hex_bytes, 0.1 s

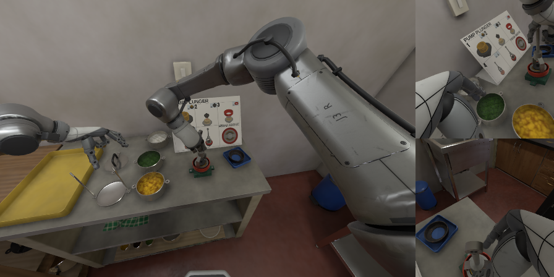R -38 405 445, 14 85 51, 62 32 -71, 26, tips 14 21 134, 16 80 135, 7 47 80, -11 44 71. L -359 381 358, 23 97 -8, -34 0 -94, 102, tips 9 8 133, 25 -110 136, 7 -111 135, -11 -43 71. Base. Camera 604, 0 65 76, 100 0 0

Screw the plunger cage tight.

7F882C8278F97355D6BF7800800800800800800800800800800800800800800800800800800029800800800800800800800800800800800800800800800
